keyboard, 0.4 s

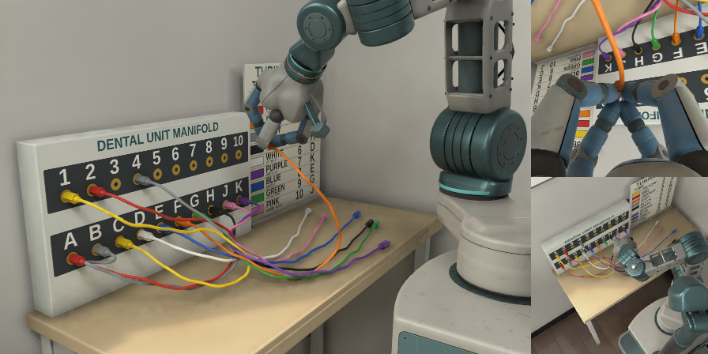R 4 137 913, -32 71 63, -86 -49 11, 5, tips 0 -15 156, 16 0 156, 0 9 153, -8 0 153. Camera 1212, 0 23 97, 100 1 0

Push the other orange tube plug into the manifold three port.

> a93 f7 s57 q16 x5 thumb 0 1 -1 index -1 0 -1 middle 0 -2 -1 ring 1 0 -1
